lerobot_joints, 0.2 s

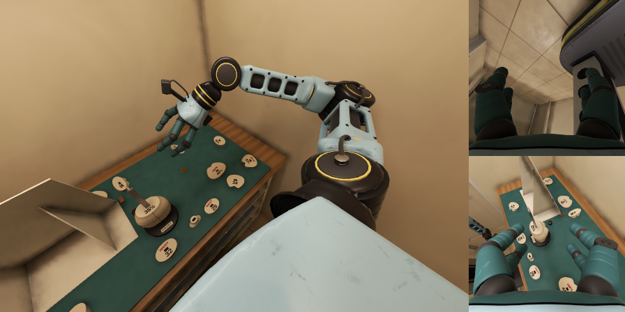R joints 67 78 -56 125 115 -55 67, 441 -145 1186, 29 74 -61, 91 -41 -7, 67, tips 19 -42 131, 19 42 131, -19 41 131, -19 -41 131. L joints -7 20 -83 23 -85 21 -60, -79 289 505, -42 -12 -90, 62 -76 -19, 112, tips 19 66 131, 19 -66 131, -19 -66 131, -19 66 131. Torso joints 783. Base. Head -46 50. Camera 105 -55 1478, 44 -46 -77, -72 -70 0
{"right_j1.pos": 67.1, "right_j2.pos": 78.0, "right_j3.pos": -55.6, "right_j4.pos": 124.8, "right_j5.pos": 115.1, "right_j6.pos": -54.7, "right_j7.pos": 67.3, "right_grip.pos": 60, "right_thumb_x.pos": 18.5, "right_thumb_y.pos": -41.5, "right_thumb_z.pos": 131.2, "right_index_x.pos": 18.6, "right_index_y.pos": 41.5, "right_index_z.pos": 131.5, "right_middle_x.pos": -18.6, "right_middle_y.pos": 41.0, "right_middle_z.pos": 131.2, "right_ring_x.pos": -18.6, "right_ring_y.pos": -41.4, "right_ring_z.pos": 131.3, "left_j1.pos": -7.2, "left_j2.pos": 20.2, "left_j3.pos": -82.9, "left_j4.pos": 23.5, "left_j5.pos": -84.7, "left_j6.pos": 20.8, "left_j7.pos": -59.9, "left_grip.pos": 100, "left_thumb_x.pos": 18.6, "left_thumb_y.pos": 66.1, "left_thumb_z.pos": 131.1, "left_index_x.pos": 18.6, "left_index_y.pos": -66.1, "left_index_z.pos": 131.0, "left_middle_x.pos": -18.6, "left_middle_y.pos": -66.1, "left_middle_z.pos": 131.0, "left_ring_x.pos": -18.6, "left_ring_y.pos": 66.1, "left_ring_z.pos": 131.0, "t1.pos": 783.1, "forward.pos": 0.0, "left.pos": 0.0, "turn_left.pos": 0.0, "pan.pos": -45.7, "tilt.pos": 50.4}

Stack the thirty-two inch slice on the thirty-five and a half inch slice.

{"right_j1.pos": 67.5, "right_j2.pos": 76.0, "right_j3.pos": -56.2, "right_j4.pos": 127.9, "right_j5.pos": 111.9, "right_j6.pos": -53.9, "right_j7.pos": 71.1, "right_grip.pos": 60, "right_thumb_x.pos": 18.5, "right_thumb_y.pos": -41.1, "right_thumb_z.pos": 131.0, "right_index_x.pos": 18.6, "right_index_y.pos": 41.9, "right_index_z.pos": 131.5, "right_middle_x.pos": -18.6, "right_middle_y.pos": 41.1, "right_middle_z.pos": 131.2, "right_ring_x.pos": -18.6, "right_ring_y.pos": -41.8, "right_ring_z.pos": 131.3, "left_j1.pos": -7.2, "left_j2.pos": 20.2, "left_j3.pos": -82.9, "left_j4.pos": 23.4, "left_j5.pos": -84.7, "left_j6.pos": 20.9, "left_j7.pos": -60.1, "left_grip.pos": 100, "left_thumb_x.pos": 18.6, "left_thumb_y.pos": 66.1, "left_thumb_z.pos": 131.1, "left_index_x.pos": 18.6, "left_index_y.pos": -66.2, "left_index_z.pos": 131.0, "left_middle_x.pos": -18.6, "left_middle_y.pos": -66.2, "left_middle_z.pos": 131.0, "left_ring_x.pos": -18.6, "left_ring_y.pos": 66.1, "left_ring_z.pos": 131.0, "t1.pos": 783.1, "forward.pos": 0.0, "left.pos": 0.0, "turn_left.pos": 0.0, "pan.pos": -45.7, "tilt.pos": 50.4}
